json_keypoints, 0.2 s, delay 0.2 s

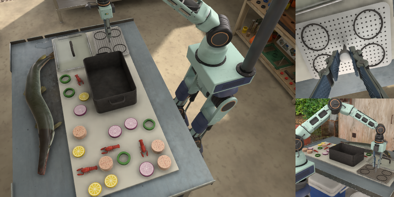R 445 -410 91, -1 0 -100, -1 -100 0, 25. Base. Camera 609 697 957, -21 -56 -81, -94 33 1
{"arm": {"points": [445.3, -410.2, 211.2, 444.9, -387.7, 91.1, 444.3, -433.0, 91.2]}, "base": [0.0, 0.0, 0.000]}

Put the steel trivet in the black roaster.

{"arm": {"points": [446.1, -406.5, 244.9, 445.9, -388.6, 124.9, 445.5, -424.6, 124.9]}, "base": [-0.1, -0.1, 0.000]}
